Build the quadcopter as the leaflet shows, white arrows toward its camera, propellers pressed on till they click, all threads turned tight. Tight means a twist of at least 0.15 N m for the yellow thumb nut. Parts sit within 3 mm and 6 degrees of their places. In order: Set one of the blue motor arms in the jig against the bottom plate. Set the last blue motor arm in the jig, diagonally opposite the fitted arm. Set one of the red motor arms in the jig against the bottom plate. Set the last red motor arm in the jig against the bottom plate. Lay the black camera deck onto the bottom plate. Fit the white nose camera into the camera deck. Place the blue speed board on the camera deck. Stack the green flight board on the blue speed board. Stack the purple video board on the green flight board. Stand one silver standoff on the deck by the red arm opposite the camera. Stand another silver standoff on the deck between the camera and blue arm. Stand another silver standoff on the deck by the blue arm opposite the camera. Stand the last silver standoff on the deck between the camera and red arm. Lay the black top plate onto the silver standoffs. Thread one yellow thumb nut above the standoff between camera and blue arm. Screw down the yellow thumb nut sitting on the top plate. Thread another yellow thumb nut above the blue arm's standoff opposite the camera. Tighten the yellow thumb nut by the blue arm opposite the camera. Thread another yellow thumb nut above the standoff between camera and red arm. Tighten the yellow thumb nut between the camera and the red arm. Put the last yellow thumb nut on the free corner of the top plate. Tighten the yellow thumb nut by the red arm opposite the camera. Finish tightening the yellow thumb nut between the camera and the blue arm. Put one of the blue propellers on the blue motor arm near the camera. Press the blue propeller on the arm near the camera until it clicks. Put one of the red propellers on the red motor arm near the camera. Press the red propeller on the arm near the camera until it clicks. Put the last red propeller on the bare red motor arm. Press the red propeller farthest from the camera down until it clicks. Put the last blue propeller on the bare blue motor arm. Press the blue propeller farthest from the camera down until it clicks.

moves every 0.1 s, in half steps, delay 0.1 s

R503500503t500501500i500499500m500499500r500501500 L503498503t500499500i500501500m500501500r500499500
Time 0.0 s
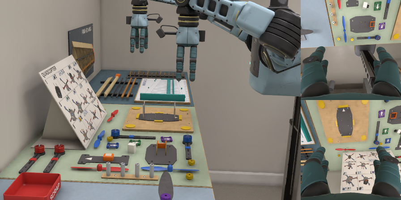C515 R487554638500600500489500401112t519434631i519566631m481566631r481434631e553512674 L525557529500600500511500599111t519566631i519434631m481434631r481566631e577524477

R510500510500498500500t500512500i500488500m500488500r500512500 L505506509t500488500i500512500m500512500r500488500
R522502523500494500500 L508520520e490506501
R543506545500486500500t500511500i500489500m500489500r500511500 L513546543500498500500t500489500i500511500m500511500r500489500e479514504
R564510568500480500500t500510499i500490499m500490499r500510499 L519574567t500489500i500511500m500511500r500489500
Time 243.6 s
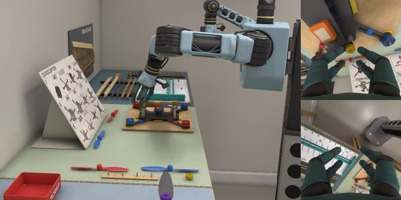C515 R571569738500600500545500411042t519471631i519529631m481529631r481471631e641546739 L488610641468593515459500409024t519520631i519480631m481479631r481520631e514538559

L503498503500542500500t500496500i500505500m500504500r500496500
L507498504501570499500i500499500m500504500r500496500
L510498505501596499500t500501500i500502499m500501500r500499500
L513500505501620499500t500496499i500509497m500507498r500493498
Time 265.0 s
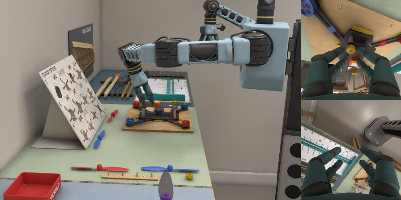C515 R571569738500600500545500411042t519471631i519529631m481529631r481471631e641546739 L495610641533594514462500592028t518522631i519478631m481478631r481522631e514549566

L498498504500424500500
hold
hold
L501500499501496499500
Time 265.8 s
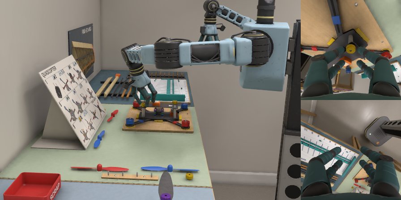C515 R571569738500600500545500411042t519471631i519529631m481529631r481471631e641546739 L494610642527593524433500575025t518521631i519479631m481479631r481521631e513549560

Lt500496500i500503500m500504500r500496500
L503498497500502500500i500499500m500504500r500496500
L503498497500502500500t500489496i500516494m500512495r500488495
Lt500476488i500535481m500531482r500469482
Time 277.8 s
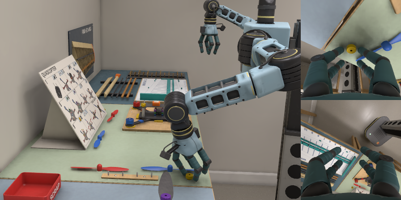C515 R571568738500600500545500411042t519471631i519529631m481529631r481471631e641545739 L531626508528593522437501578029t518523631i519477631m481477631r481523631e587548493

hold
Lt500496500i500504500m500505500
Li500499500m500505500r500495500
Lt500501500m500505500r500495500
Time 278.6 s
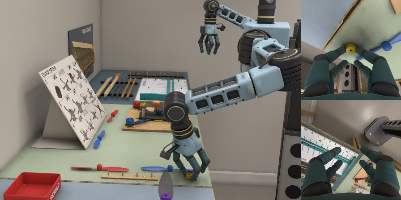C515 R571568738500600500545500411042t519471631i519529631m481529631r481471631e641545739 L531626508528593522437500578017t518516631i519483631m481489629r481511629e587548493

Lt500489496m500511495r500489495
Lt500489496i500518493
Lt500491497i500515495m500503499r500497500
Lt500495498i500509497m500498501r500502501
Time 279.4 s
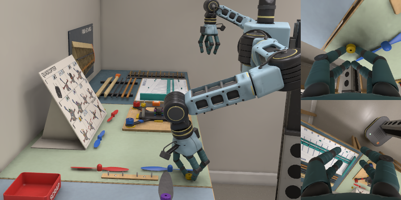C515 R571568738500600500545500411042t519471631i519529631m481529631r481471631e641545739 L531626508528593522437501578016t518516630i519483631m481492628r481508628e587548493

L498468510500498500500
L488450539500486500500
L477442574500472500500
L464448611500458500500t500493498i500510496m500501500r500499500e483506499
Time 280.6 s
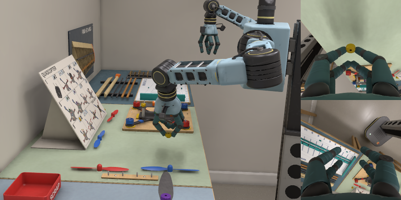C515 R571568738500600500545500411042t519471631i519529631m481529631r481471631e640546739 L514611564507594534402501517015t518515631i519484631m481494627r481506627e566547495

L492480670504438502500
L501480670504438502500
Re500502500 L509480670503438503500e362482578
L519480669503438503500e354476607
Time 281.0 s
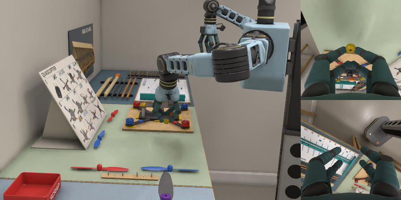C515 R571568738500600500545500411042t519471631i519529631m481529631r481471631e641546739 L513608592494594534402501482015t518515630i519484631m481494627r481506627e546545503

L525480669501438501500e353470633
L530480669504440502500
L533480667504440502500
L533484661504444502500
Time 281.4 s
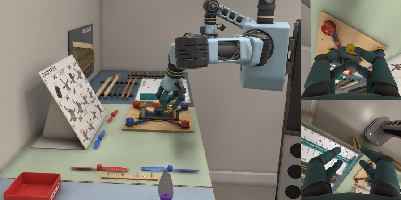C515 R571569738500600500545500411042t519471631i519529631m481529631r481471631e641546739 L517605619483594530414500450015t518515630i519484631m481494627r481506627e522541528

L532490645504448502500e435494682
L524500610503462500500
L516510570503474500500
L507512534
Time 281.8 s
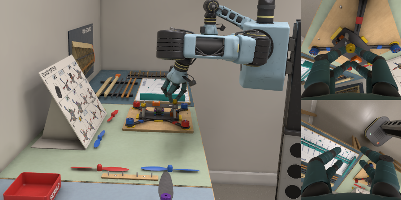C515 R571569739500600500545500411042t519471631i519529631m481529631r481471631e641546739 L521604640476594525429500430015t518515630i519484631m481494627r481506627e514541553

hold
L501502501501498501500t500493498i500515494m500503499r500498499
L501500499t500496499i500510497m500498501r500502501
hold
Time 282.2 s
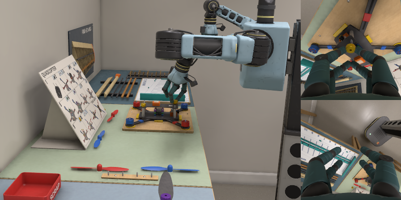C515 R571568738500600500545500411042t519471631i519529631m481529631r481471631e641546739 L521605641475593525430501428015t518515631i519484631m481494628r481507628e514541555

hold
L502500496
L500502492
L500504492
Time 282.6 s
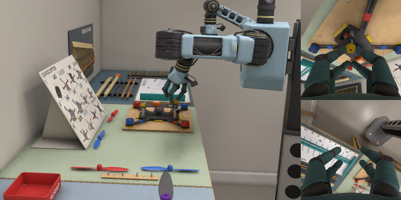C515 R571569738500600500545500411042t519471631i519529631m481529631r481471631e641546739 L521606641475593525430500428016t518516631i519483631m481492628r481508628e514541555

L500506494
L503508497
L501512499
L501516499
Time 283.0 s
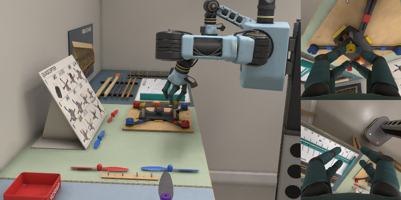C515 R571569738500600500545500411042t519471631i519529631m481529631r481471631e641546739 L521607641475593525430500428016t518516631i519483631m481492628r481508628e514542555

L500516497
L502512496
hold
hold
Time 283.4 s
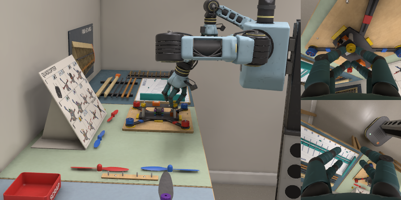C515 R571569738500600500545500411042t519471631i519529631m481529631r481471631e641546739 L521609641475593525430500428016t518516631i519483631m481492628r481508628e514543555

hold
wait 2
L503500500500518500500
L504500502500538500500
Re500500503 L507500502500566500500e504494475
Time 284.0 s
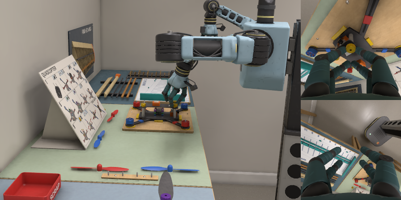C515 R571569738500600500545500411042t519471631i519529631m481529631r481471631e641546739 L521609641476593526427500432016t518516631i519484631m481492628r481508628e514543554

L511500503500592500500
L514500503500618500500t500494498i500511496m500501500
L517500501501636499500t500492498i500513495m500503499r500497499
L517500498501648499500t500491497i500515494m500505498r500496498
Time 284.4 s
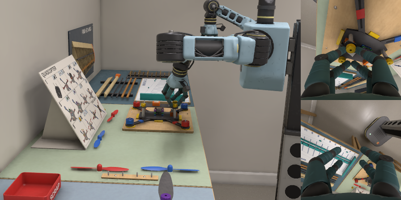C515 R571569738500600500545500411042t519471631i519529631m481529631r481471631e641546739 L523610642493594534402500478016t518516631i519484631m481492628r481508628e514543549

L519498493503652500500t500490496i500517493m500506497r500494497
L519498491503654500500t500490496i500518492m500507496r500493496
L516498488503654497500t500489495i500519491m500507496r500493496
L513500485501654499500i500520491m500507496r500493496
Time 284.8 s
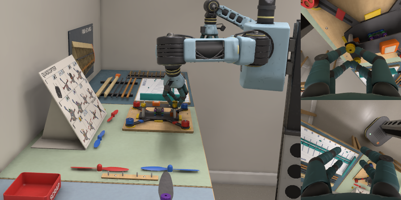C515 R571569738500600500545500411042t519471631i519529631m481529631r481471631e641546739 L527610641521594527420500560015t518515631i519483631m481494628r481506627e514546552

L510498482501654499500m500508496r500492496
L506498480501656499500i500521491e496500581
L501498480501656499500
L498498480500656500500
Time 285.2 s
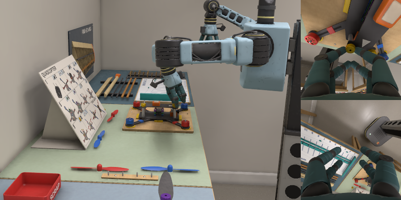C515 R571569738500600500545500411042t519471631i519529631m481529631r481471631e640546739 L529610638535594501495500600015t518514630i519483631m481494627r481506627e513547563

L493498481500654500500
L489498483500654500500
L486498485500654500500
L485498490500654500500
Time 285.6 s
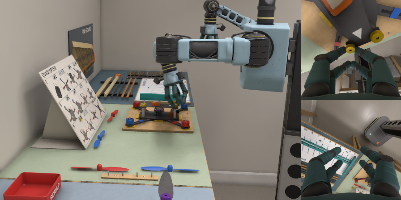C515 R571568738500600500545500411042t519471631i519529631m481529631r481471631e640546739 L528610634524593474574500567015t518515630i519484631m481494627r481506627e514546574

L483498494499654501500
L482498498499654501500
L482498501500654500500e503468509
L483498505500656500500
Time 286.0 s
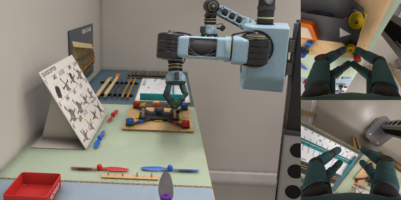C515 R571569738500600500545500411042t519471631i519529631m481529631r481471631e640546739 L524610633495593465599500486015t518515630i519484631m481494627r481506627e515543578

L484498509500656500500
L487498512501654501500
L491498514501654501500
L495498515500654500500
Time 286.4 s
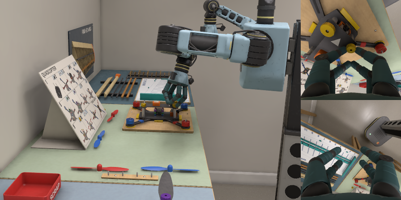C515 R571569738500600500545500411042t519471631i519529631m481529631r481471631e641546739 L520610635469594482552501415014t518516630i519485631m481494627r481506627e515538574

L498498516500646500500
L501498510500604500500
L503498503500556500500
hold
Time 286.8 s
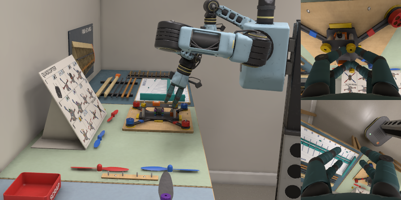C515 R571569738500600500545500411042t519471631i519529631m481529631r481471631e641546739 L520610639465593508480501402014t518515630i519485631m481494627r481506627e514535565

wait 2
Lt501492498i499514494m500502499r500498499
Lt501495499i499509496m500498501r500502501
Lt500496500i499507498
L503498497500496500500t500498499i500503499m500501500r500499500
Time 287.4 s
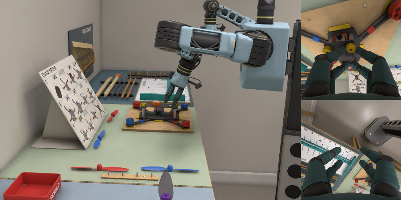C515 R571569738500600500545500411042t519471631i519529631m481529631r481471631e641546739 L520610639466593509476501403016t519516631i519484631m481493628r481508628e514535565

L504498496499490501500t499501499i500499500m500500499r500500499
L504500496499476501500t500503499i500498499m500498499r500502499
L506500495499458501500t500505500i500496500m500496500r500504500
L505500490500430500500t500506500i500495500m500490502r500509502
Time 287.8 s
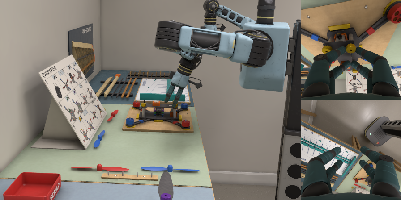C515 R571569738500600500545500411042t519471631i519529631m481529631r481471631e641546739 L520610638464593504487500401021t518519630i519481631m481491627r481509627e514535567

L505498487500404500500i500497500m500489503r500510503
L505498487500380500500t500501500i500498500m500490503r500510503
L506498486500364500500m500493502
L510500485499356501500r500504501
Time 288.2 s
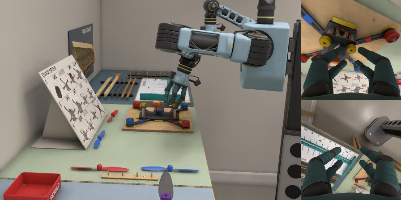C515 R571569738500600500545500411042t519471631i519529631m481529631r481471631e641546739 L521610636469594483548500412028t518522631i519478631m481481630r481519630e515538575

L513498488500352503500
L517500489499352501500m500498500
L517498492499352501500r500501500
L517500495500350500500
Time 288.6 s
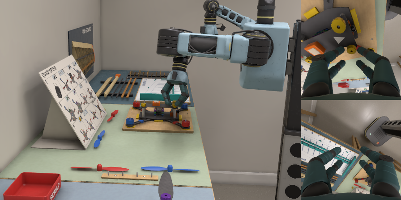C515 R571569738500600500545500411042t519471631i519529631m481529631r481471631e641546739 L524610634493593465598499478027t518522631i519478631m481478631r481521631e516543579

L516500499500350500500
L516500502499350501500
L515500505499350501500e493514460
L513498507499350501500e492508447
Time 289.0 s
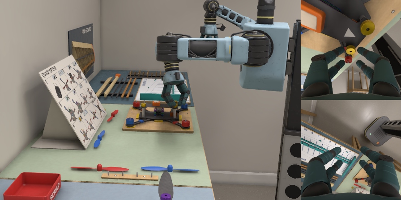C515 R571569738500600500545500411042t519471631i519529631m481529631r481471631e641546739 L527610635522593471580500560027t518522631i519478631m481478631r481522631e515547575

L510498510500350500500
L505498511500350500500
L502498511500350500500
L500498511500350500500
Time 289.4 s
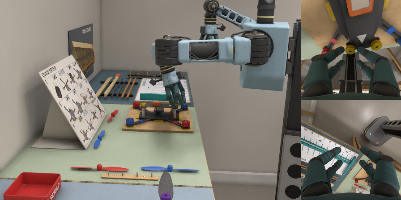C515 R571569738500600500545500411042t519471631i519529631m481529631r481471631e641545739 L528610638535594498506500600027t518522631i519478631m481478631r481522631e513548563

L498498513500350500500
L494498511501350499500
L493498510501350499500e507480441
L490500507501350499500
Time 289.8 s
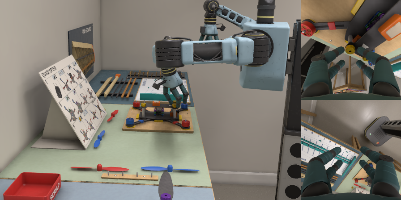C515 R571569738500600500545500411042t519471631i519529631m481529631r481471631e641546739 L527610641524594525428500570027t518522631i519478631m481478631r481522631e514547551

L490498504501350499500
L487498501501350499500
L487498498501350499500
L487498495501350499500
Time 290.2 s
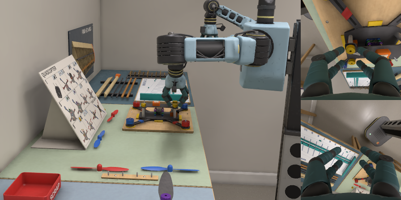C515 R571569738500600500545500411042t519471631i519529631m481529631r481471631e641546739 L524610642497594535400500491027t518522631i519478631m481478631r481522631e515543548

L487498493503358500500e493498545
L492498494501396501500
L496498496501442501500
hold
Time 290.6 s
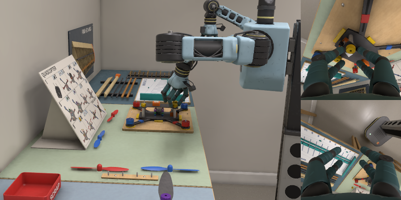C515 R571569738500600500545500411042t519471631i519529631m481529631r481471631e641546739 L522610641476593526426500433027t518522631i519478631m481478631r481522631e514543554

hold
hold
hold
L501500499500504500500t500496500i500505500m500504500r500496500
L501500499500510500500
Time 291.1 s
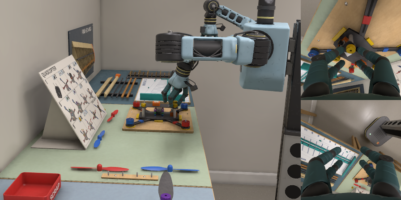C515 R571569738500600500545500411042t519471631i519529631m481529631r481471631e641546739 L522610641475593526427500431027t518522631i519478631m481478631r481522631e514543554

L504500499500526500500m500504500
L504500499500544500500t500496500i500505500m500504500r500496500
L508498500500570500500t500496500m500504500r500496500
L510498502501594499500t500499500i500504499e507494469
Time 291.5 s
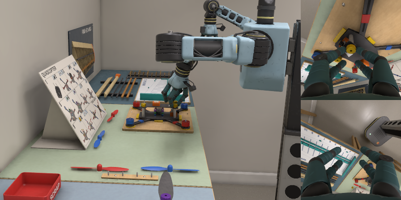C515 R571569738500600500545500411042t519471631i519529631m481529631r481471631e641546739 L522610641480593529417500444019t518517631i519482631m481482631r481517631e514543552

L514498500501618499500t500495498i500511496m500509497r500491497
L516500499501636499500t500490495i500518492m500515493r500485493
L516498496503646500500t500488495i500519491m500515493r500485493
L514498495503650500500t500487495i500520491m500512494r500488494
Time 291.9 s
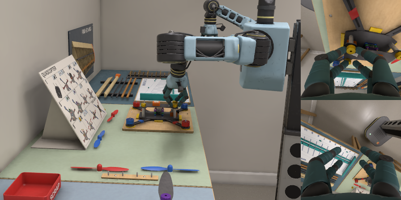C515 R571569738500600500545500411042t519471631i519529631m481529631r481471631e641546739 L525610641503594535400501508016t518517630i519484631m481493627r481507627e515543548

L513498490503650500500i500520492m500508497r500492497
L513498488503652500500t500488496
L510498485501652499500
L508498485501652499500
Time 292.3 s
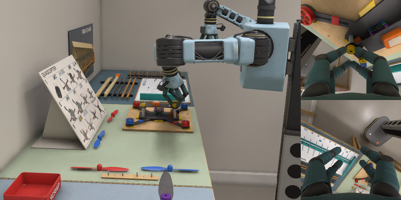C515 R571569738500600500545500411042t519471631i519529631m481529631r481471631e641546739 L528610640531593517450501587015t518516630i519484631m481494627r481506627e514547554

L505498485501652499500
L502498482503652500500
L498498483501650501500e503488579
Re500498500 L495498483501650501500
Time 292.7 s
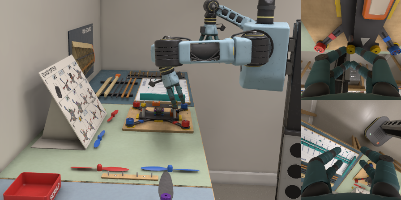C515 R571569738500600500545500411042t519471631i519529631m481529631r481471631e641546739 L528610637535593492524500597015t518516630i519484631m481494627r481506627e514548567

L492498486500650500500
L489498488500652500500
L488498490500652500500
L486498494500650500500
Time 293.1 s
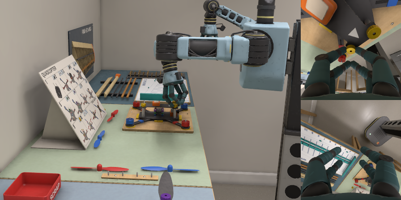C515 R571569738500600500545500411042t519471631i519529631m481529631r481471631e641545739 L526610634516593468589500545015t518516630i519484631m481494627r481506627e515544577

L486498497500650500500
L486498500500650500500
L487498504500650500500
L490498507500650500500
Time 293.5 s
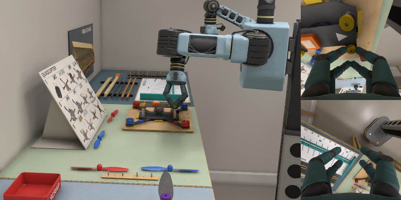C515 R571569738500600500545500411042t519471631i519529631m481529631r481471631e641545739 L523610634486593467592500461015t518516630i519484631m481494627r481506627e516541579

L491498508500650500500
L494498511500650500500
L497498511500650500500
L500498511500642500500
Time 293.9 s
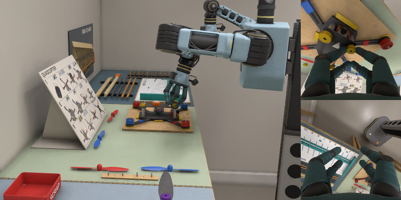C515 R571569738500600500545500411042t519471631i519529631m481529631r481471631e641545739 L521610637466593489531500405015t518516630i519484631m481494627r481506627e515537572

L501498507500602500500
L501498504
hold
hold
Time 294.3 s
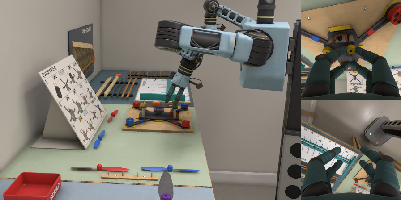C515 R571568738500600500545500411042t519471631i519529631m481529631r481471631e641545739 L521610639465593509477500403015t518516630i519484631m481494627r481506627e514535566

L501498499500502500500
hold
hold
hold
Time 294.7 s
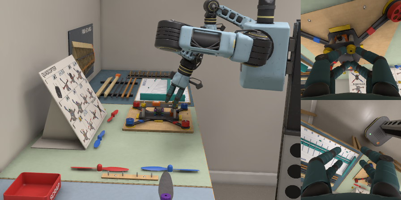C515 R571569738500600500545500411042t519471631i519529631m481529631r481471631e641545739 L521610639465593509475500403015t518516630i519484631m481494627r481506627e514535566

L500498497500494500500t500494498i500511496m500504498r500496498
L500498497500488500500t500501500i500501500m500501500r500501500
L500498494500474500500t500502500i500498500m500498500r500502500
L502498493500458500500t500504500i500496500m500496500r500504500
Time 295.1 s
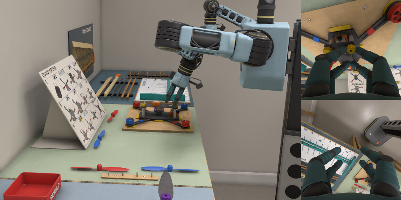C515 R571569738500600500545500411042t519471631i519529631m481529631r481471631e641545739 L521610639465593507481500402019t519518631i519483632m481493628r481507628e514535567

L500500489500430500500t500504500i500495500m500495500r500504500
L503500486500406500500
L503500486500380500500t500501500m500492502r500508502
L509498486500364500500m500491502r500509502
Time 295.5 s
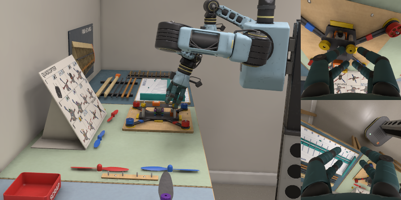C515 R571569738500600500545500411042t519471631i519529631m481529631r481471631e641545739 L521610637466593490529500404027t519522631i519479632m481488628r481512628e515537573

L512500486500356500500m500491503r500509503
L513498488499352501500r500507502
L514500489499352501500
L517498492499350501500m500498501
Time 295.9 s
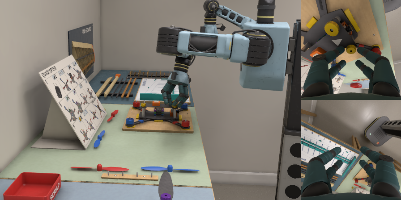C515 R571569738500600500545500411042t519471631i519529631m481529631r481471631e641545739 L523610634485593467591500458027t519522631i519478632m481480631r481520631e515542579

L517500495500350500500t500501500
L517500498500350500500
L516500502500350500500m500499500
L514498506499350501500e493512460
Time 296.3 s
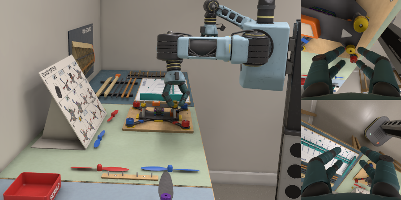C515 R571569738500600500545500411042t519471631i519529631m481529631r481471631e641545739 L527610634519593470586500551028t519522631i519478632m481478631r481521631e515547576

L513498507499350501500
L510498510499352501500
L507500510500350500500
L504500513500350500500
